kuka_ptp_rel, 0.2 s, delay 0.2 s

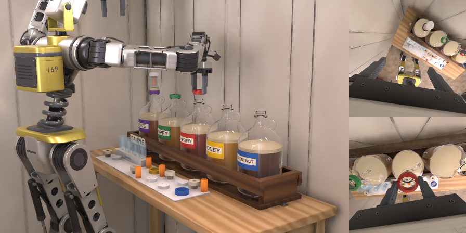R joints 80 59 -68 92 85 -103 43, 470 -336 347, 0 0 -100, -19 -98 0, 52. L joints 150 12 -126 57 -32 110 -144, 427 123 671, 0 0 -100, 0 -100 0, 110. Torso joints 460. Base. Camera -1051 -1481 589, 75 63 -18, 64 -77 -1

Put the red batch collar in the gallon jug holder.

R: PTP_REL {A1 -1.58, A2 0.36, A3 -0.36, A4 0.50, A5 -0.71, A6 1.70, A7 0.04}
R: GRIP(41.0)
L: PTP_REL {A1 0.08, A2 0.08, A3 0.01, A4 0.14, A5 0.01, A6 -0.03, A7 0.04}
